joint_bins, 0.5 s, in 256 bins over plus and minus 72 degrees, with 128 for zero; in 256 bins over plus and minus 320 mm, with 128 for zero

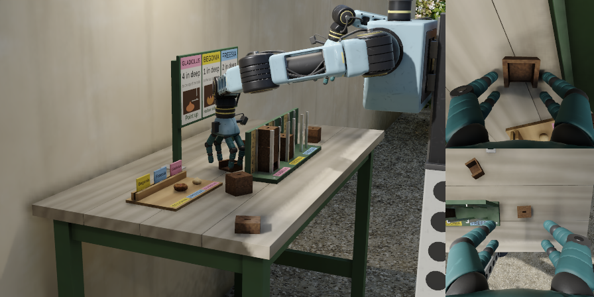R joints 87 105 -70 137 -85 88 -57, 351 -369 239, 26 0 -97, 0 -100 0, 74, tips 19 -45 131, 19 45 131, -19 45 131, -19 -45 131. L joints 80 26 -98 80 -97 77 -147, 518 105 33, -1 0 -100, -93 37 1, 69, tips 19 43 131, 19 -42 131, -19 -43 131, -19 43 131. Torso joints 707. Base. Camera -214 1718 498, 41 -88 -24, -91 -42 0

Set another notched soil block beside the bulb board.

128 128 128 128 128 128 128 170 128 128 128 128 128 128 128 128 128 128 128 128 127 127 127 127 127 127 128 158 128 128 128 128 128 128 128 128 128 128 128 128 128 128 128 128
